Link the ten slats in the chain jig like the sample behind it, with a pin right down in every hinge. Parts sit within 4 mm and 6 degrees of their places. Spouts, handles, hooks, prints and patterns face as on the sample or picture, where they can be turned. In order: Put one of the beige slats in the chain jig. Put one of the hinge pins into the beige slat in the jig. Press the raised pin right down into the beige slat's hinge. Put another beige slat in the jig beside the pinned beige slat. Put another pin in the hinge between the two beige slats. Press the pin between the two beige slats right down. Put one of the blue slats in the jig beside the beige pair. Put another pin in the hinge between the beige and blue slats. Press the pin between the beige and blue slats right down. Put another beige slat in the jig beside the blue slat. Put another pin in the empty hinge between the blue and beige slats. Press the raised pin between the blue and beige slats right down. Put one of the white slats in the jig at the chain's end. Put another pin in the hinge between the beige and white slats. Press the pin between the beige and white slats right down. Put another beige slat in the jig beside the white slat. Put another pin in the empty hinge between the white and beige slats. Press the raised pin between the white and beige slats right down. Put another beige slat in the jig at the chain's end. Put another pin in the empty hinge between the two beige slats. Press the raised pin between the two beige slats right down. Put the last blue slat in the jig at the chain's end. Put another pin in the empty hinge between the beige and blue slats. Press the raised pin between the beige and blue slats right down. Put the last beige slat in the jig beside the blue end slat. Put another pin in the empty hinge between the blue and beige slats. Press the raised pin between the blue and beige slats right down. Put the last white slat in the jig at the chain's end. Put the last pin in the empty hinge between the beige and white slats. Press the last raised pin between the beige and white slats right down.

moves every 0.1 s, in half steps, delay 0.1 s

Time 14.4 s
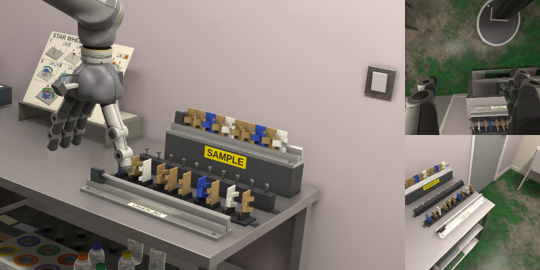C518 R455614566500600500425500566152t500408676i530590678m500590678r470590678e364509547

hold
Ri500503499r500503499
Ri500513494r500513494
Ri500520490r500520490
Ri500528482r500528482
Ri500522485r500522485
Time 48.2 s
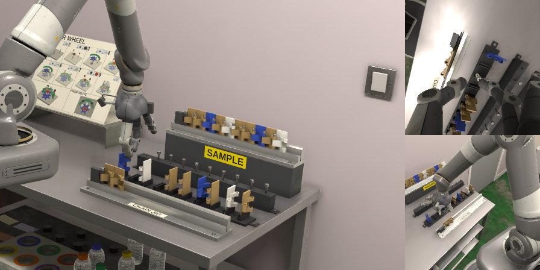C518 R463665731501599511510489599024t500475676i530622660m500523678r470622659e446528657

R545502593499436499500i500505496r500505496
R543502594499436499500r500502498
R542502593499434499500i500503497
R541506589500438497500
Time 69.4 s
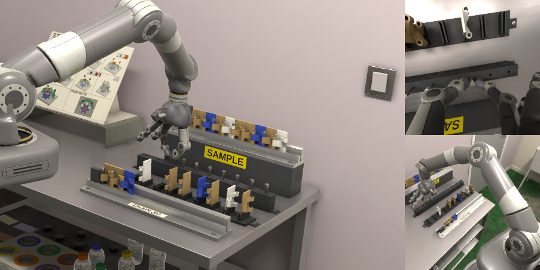C518 R490678759495600505431493572009t500482676i530625657m500515678r470621660e465562673

R500482500t500502499i500499501m500495498r500503497
R500462500t500506497i500495504m500489495r500499501
R499442496t500509497i500491507m500486494r500495504
R489428483t500509497i500492507r500493506
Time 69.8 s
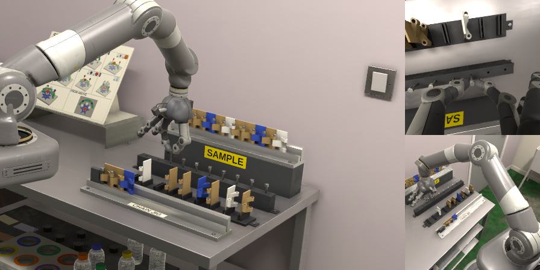C518 R489670759495600506431493572007t500483675i530620661m500513677r470619662e464557671

R478430466500502500500i500492506r500492506
R462452440500504500500i500492506r500493505
R449478418500506500500i500492505r500495503e483430436
R444492407499508501500i500492505e480434433
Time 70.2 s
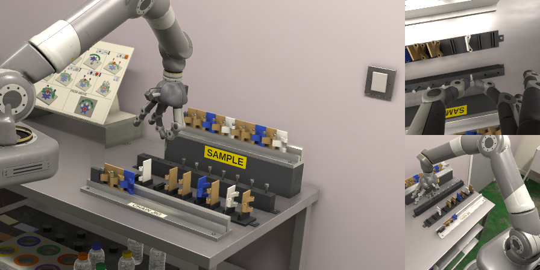C518 R482660747496600506433493573007t500483675i530610668m500513677r470607671e460542660

R443496405499508501500i500492505r500501499e474438439
R441498404499506501500i500492505
R440498405499506501500
R441496404499506501500
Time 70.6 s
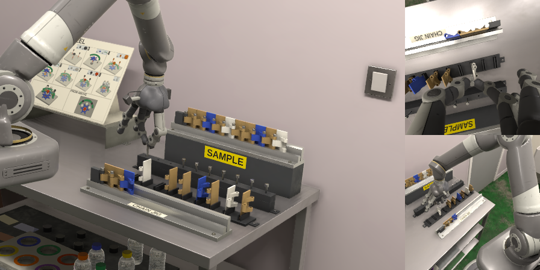C518 R469659726496600506437493577007t500483675i530601674m500513677r470603673e452528647

R444498410499506501500
R452504424
R460510441499502501500
R474510464
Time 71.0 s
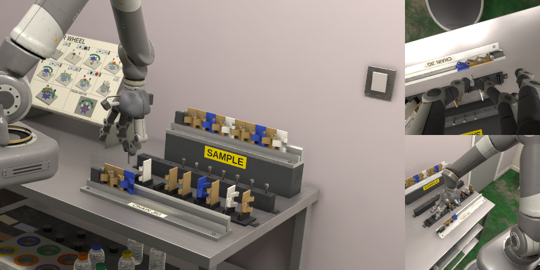C518 R458660709497600507439493579007t500483675i530600675m500513677r470603673e443519638

R486506483
R497502494
hold
hold
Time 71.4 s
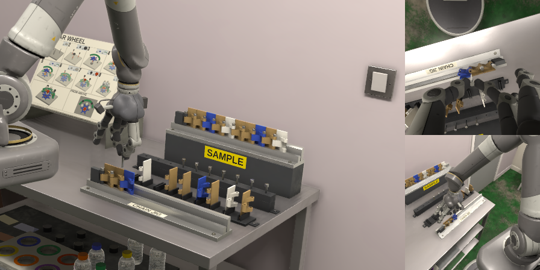C518 R456661706496600506439493579007t500483675i530600675m500513677r470603673e442519637

R500500500
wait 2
R500506500497500500500
R499512499
R500518500
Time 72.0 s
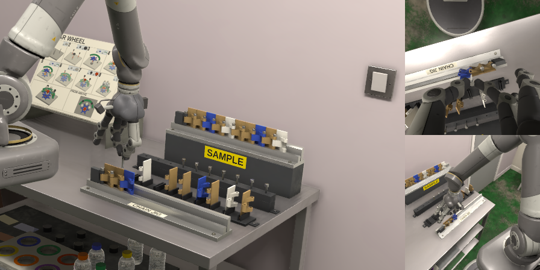C518 R456662706496600505439494579007t500483675i530600675m500513677r470603673e443520638

R500522500
R500520500
R500516500
R500512500
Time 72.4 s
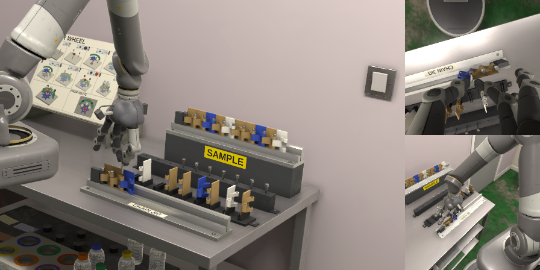C518 R456666706496600505439494579007t500483675i530600675m500513677r470603673e445521641

R499510499
R499508499
R500506500
hold
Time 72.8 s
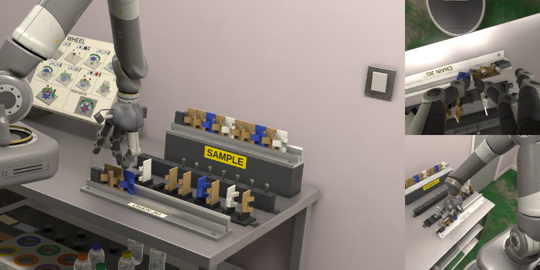C518 R456668706496600505439494579007t500483675i530600675m500513677r470603673e446522642

hold
hold
Rt500504499m500494498r500503499
R500504500t500501500m500499500r500501500
Rt500498500m500501500
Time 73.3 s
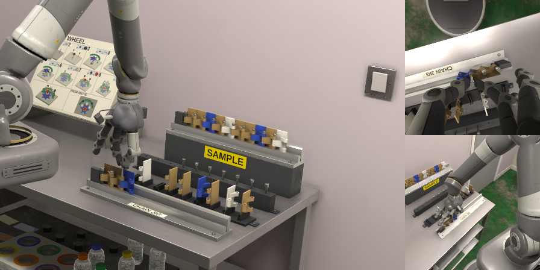C518 R456668706496600505439494579007t500483675i530600675m500514677r470604673e446522642

R500498500t500497500m500502500
R501488499504500502500t500497500m500502500
R502478496507500504500i500502499m500503500r500502499
R506476489508500506500i500507496r500507495
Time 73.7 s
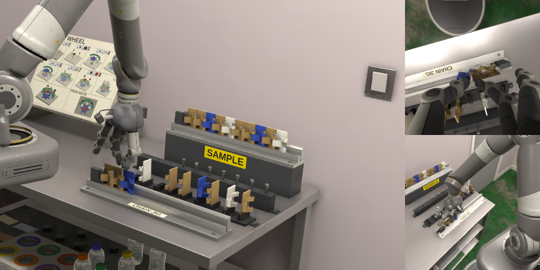C518 R456667706495600507439492579012t500480676i530600675m500516678r470602674e446521639

R510480485510500507500t500499500i500513491m500502500r500513491
R512490480510500510500t500499500i500513491m500502500r500517488
R512500480510500510500t500499500i500514490r500515489
R507506487507500507500t500499500i500513490r500510492
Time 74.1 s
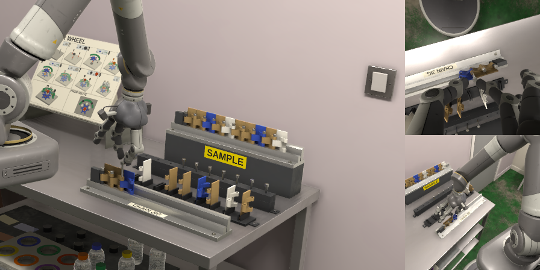C518 R458663703489599514440483578016t500479676i530612667m500519678r470616664e449521629

R503510494i500510492r500506495
R500512500
R499516501
R499522499m500501501
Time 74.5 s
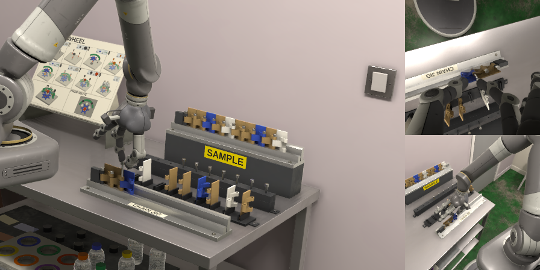C518 R459665702487598516440480578017t500479676i530624658m500519677r470623658e451523629

R499528496500502500500
R499532496
R499536496m500503503
R499536499
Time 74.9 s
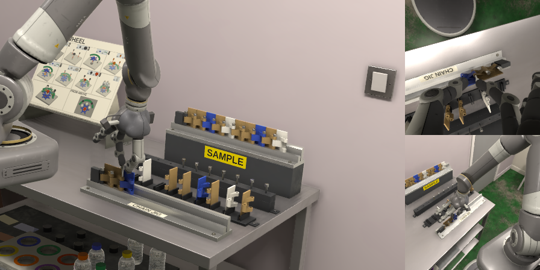C518 R459669701487598517441479578014t500479676i530624658m500516675r470623658e454525630

R497536500m500506504
R497536500m500506504
R500534497m500506504
R499528499m500505504
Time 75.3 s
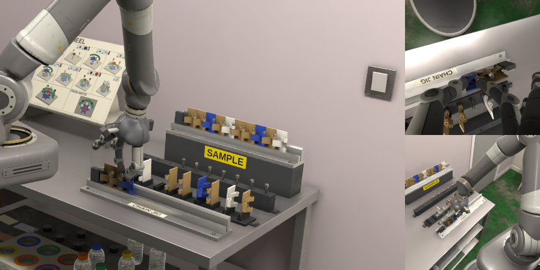C518 R458675701487598517441478578017t500479676i530624658m500519677r470623658e457527633

R499526499m500505505
hold
Rm500506506
hold
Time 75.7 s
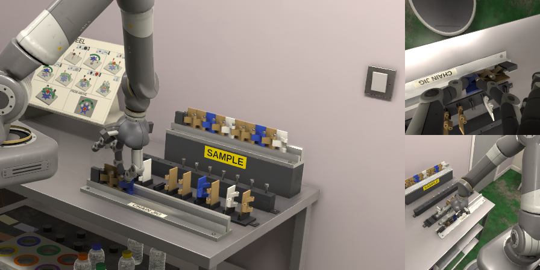C518 R458675701487597518441477577017t500479676i530624658m500518676r470623658e457527632

Rm500507506
Rm500507506
Rm500507507
hold
Rm500508507
